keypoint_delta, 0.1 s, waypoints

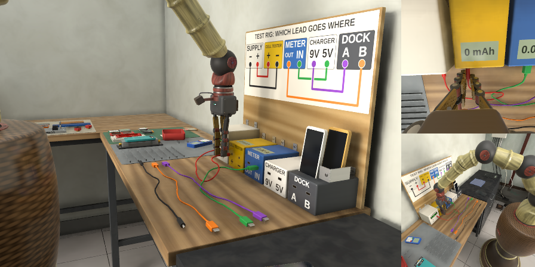R 71 266 1034, 0 100 0, 38 0 -93, 9. Base. Camera 328, 0 20 98, 100 0 0

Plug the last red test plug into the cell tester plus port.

R511497505506499492498499509 B500500500
